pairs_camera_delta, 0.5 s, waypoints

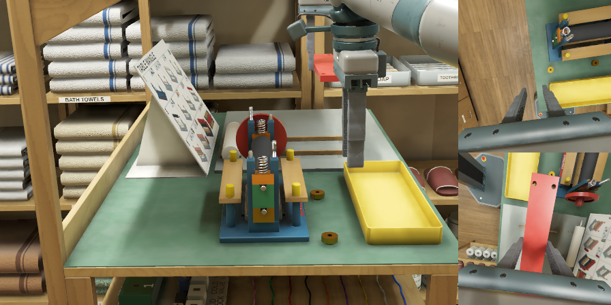R 228 -208 1499, 2 95 31, -100 1 4, 58. L 193 3 989, 5 95 31, 3 -31 95, 42. Base. Camera 504, -4 -95 -31

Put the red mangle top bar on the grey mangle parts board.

R: position x=+39 y=+30 z=+80 rotation rx=+0.0 ry=+0.5 rz=+0.1 grip=-10 | L: position x=+0 y=+0 z=+0 | base forward=+0 left=+0 turn_left=+0.0
